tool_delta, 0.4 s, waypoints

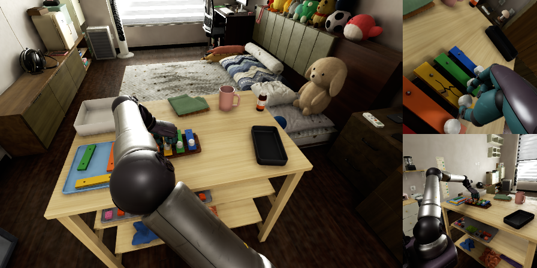R -132 544 552, -1 100 0, 93 1 37, 17, tips 15 24 124, 15 69 125, 6 44 74, -10 40 66, -22 39 60. Camera 613, 0 67 75, 100 0 0

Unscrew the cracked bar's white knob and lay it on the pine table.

R498497501499500536493t500505499i500492499m500500500r500500500l500500500
